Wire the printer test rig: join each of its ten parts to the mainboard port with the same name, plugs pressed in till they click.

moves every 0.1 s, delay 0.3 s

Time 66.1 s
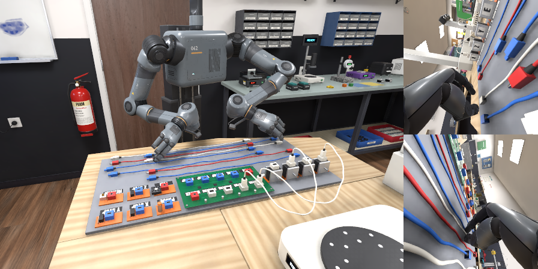C524 R456606433433570477503471404000t517537623i524556625m506544575r487540567e417584522 L579600467569571517451529582011t516473623i525435624m506456575r487460567e599548537

R489503498t501491501i500499500 L499508499
R490503498t502492502 L499505500
Rt502492502
Rt503493502 Lt503501501
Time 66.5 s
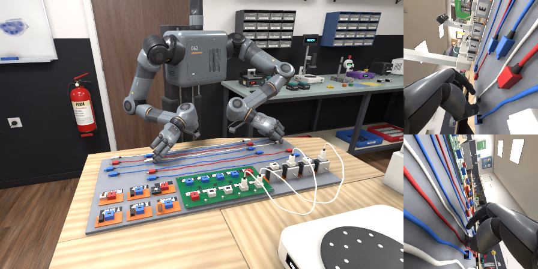C524 R455606432433570477503471404006t516532622i525565625m506544575r487540567e416583523 L579604467569571517451529582011t516473623i525435624m506456575r487460567e597550537

R498504499t502496502i500498500 Lt503499501i500501501
Rt502501501i500496500 Lt503497501i500503501
Rt502502501i500495500 Lt503496500i500504500
Rt502503501i500495500 L501503499t502495500i499507499
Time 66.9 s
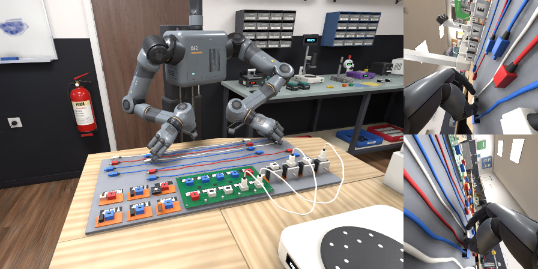C524 R453606432433570477503471404008t515529623i525563625m506544575r487540567e415583523 L578605467569571517451529582009t514471623i525435624m506456575r487460567e597550536

Rt502503501i499495500 L501503499t502495500i499506500
Rt503503499i500496498m500500499r500500499 Li499505500
Rt504512496i499487494m500499497r500500497 Lt503496499i500504498
Rt505521492i498479490 Lt504487495i499513494m500500497r500500497
